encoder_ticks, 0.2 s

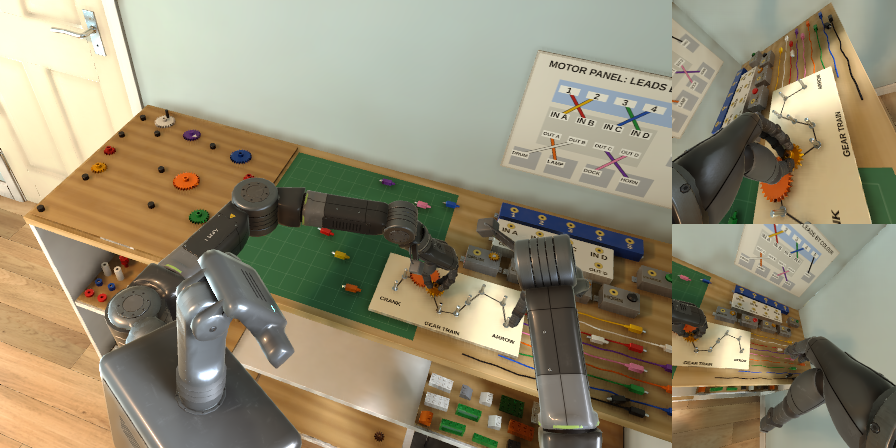R joints 122 42 -73 88 -101 97 -136, 564 -217 324, 0 0 -100, 100 0 0, 96, tips 15 -12 123, 21 106 124, 4 106 125, -13 107 122, -28 104 102. L joints 101 20 -93 71 82 -52 17, 656 23 56, 0 0 -100, -80 60 0, 9, tips 15 -35 124, 24 -60 125, 6 -59 125, -10 -43 58, -22 -41 52. Torso joints 182. Base. Camera -67 -378 1058, 48 50 -72, 75 -67 4
3437,2522,1218,3048,899,3149,502,96,15,-12,123,21,106,124,4,106,125,-13,107,122,-28,104,102,3198,2281,993,2853,2985,1451,2237,9,15,-35,124,24,-60,125,6,-59,125,-10,-43,58,-22,-41,52,182,0,0,2048

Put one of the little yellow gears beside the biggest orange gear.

3437,2522,1218,3048,899,3149,502,96,15,-12,123,21,106,124,4,106,125,-13,107,122,-28,104,102,3186,2280,990,2852,2974,1462,2241,0,15,-40,123,23,-57,124,6,-56,124,-10,-42,57,-21,-41,52,182,0,0,2048
